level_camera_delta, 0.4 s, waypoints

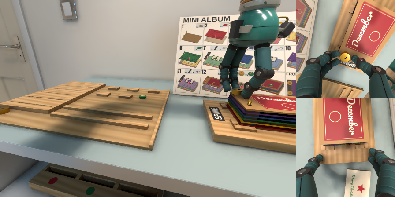R 354 122 222, -35 93 13, 26 -3 96, 114, tips 0 -66 146, 12 65 147, -12 65 147. L 203 85 290, 1 100 0, 8 0 -100, 28, tips 0 23 146, 12 -22 147, -12 -22 146. Base. Head 30 21. Camera 1018, 0 36 93, 100 0 0

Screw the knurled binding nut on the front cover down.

R501505499501500499497t500503501i500501500m500500500 L501500501498397500501t500501500i500499500 B500500500 E500500
